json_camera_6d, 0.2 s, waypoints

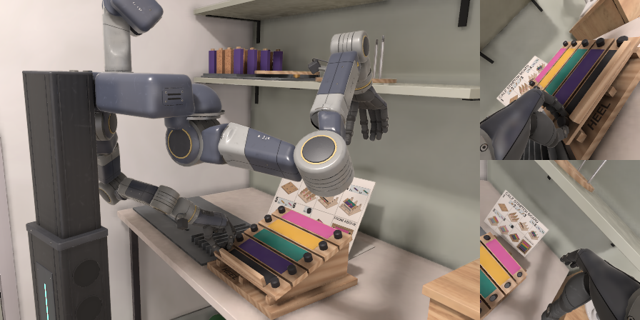R 294 -56 991, -2 98 21, 66 -15 74, 96, tips 15 -12 123, 21 106 124, 4 106 125, -13 107 122, -28 104 102. L -50 263 1228, 27 88 39, -93 34 -13, 16, tips 15 -30 124, 24 -60 125, 7 -62 125, -10 -43 56, -22 -42 51. Base. Camera 604, 2 -98 -21
{"right": {"position": [0.294, -0.056, 0.991], "rotation": [-0.753, -0.156, 0.639, 0.657, -0.147, 0.739], "gripper": 0.096, "thumb": [0.015, -0.012, 0.123], "index": [0.021, 0.106, 0.124], "middle": [0.004, 0.106, 0.125], "ring": [-0.013, 0.107, 0.122], "little": [-0.028, 0.104, 0.102]}, "left": {"position": [-0.050, 0.263, 1.228], "rotation": [0.245, 0.330, -0.912, -0.932, 0.340, -0.127], "gripper": 0.016, "thumb": [0.015, -0.030, 0.124], "index": [0.024, -0.060, 0.125], "middle": [0.007, -0.062, 0.125], "ring": [-0.010, -0.043, 0.056], "little": [-0.022, -0.042, 0.051]}, "base": [0.000, 0.000, 0.000]}

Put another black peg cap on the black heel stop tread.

{"right": {"position": [0.294, -0.056, 0.991], "rotation": [-0.753, -0.156, 0.639, 0.657, -0.146, 0.739], "gripper": 0.096, "thumb": [0.015, -0.012, 0.123], "index": [0.021, 0.106, 0.124], "middle": [0.004, 0.106, 0.125], "ring": [-0.013, 0.107, 0.122], "little": [-0.028, 0.104, 0.102]}, "left": {"position": [-0.050, 0.263, 1.229], "rotation": [0.245, 0.331, -0.911, -0.932, 0.340, -0.127], "gripper": 0.001, "thumb": [0.015, -0.036, 0.123], "index": [0.024, -0.058, 0.125], "middle": [0.007, -0.059, 0.124], "ring": [-0.010, -0.043, 0.056], "little": [-0.021, -0.041, 0.051]}, "base": [0.000, 0.000, 0.000]}
